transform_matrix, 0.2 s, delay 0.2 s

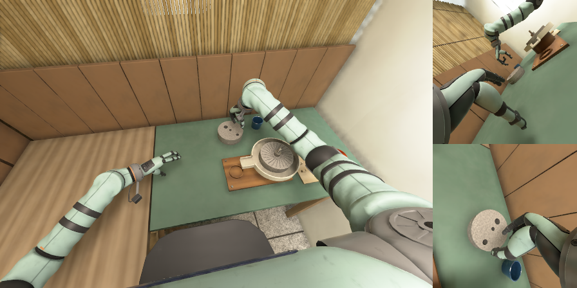R 549 -197 117, -14 -23 -96, 87 45 -23, 22, tips 13 15 105, 13 64 105, 6 37 63. L 418 109 63, 29 -50 -82, -41 71 -58, 81, tips 13 10 103, 18 -89 104, 3 -89 105. Base. Camera 99 -13 612, 58 -11 -81, -17 -98 1
right matrix: -0.482 0.865 -0.137 0.549 0.866 0.446 -0.226 -0.197 -0.135 -0.228 -0.964 0.117; gripper: 0.022; thumb: 0.013 0.015 0.105; index: 0.013 0.064 0.105; middle: 0.006 0.037 0.063
left matrix: -0.864 -0.412 0.291 0.418 -0.504 0.705 -0.498 0.109 0.000 -0.577 -0.817 0.063; gripper: 0.081; thumb: 0.013 0.010 0.103; index: 0.018 -0.089 0.104; middle: 0.003 -0.089 0.105
base: 0.000 0.000 0.000

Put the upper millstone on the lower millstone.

right matrix: -0.626 0.776 -0.074 0.595 0.709 0.527 -0.468 -0.160 -0.324 -0.345 -0.881 0.096
left matrix: -0.864 -0.412 0.290 0.418 -0.504 0.706 -0.498 0.109 0.000 -0.577 -0.817 0.063
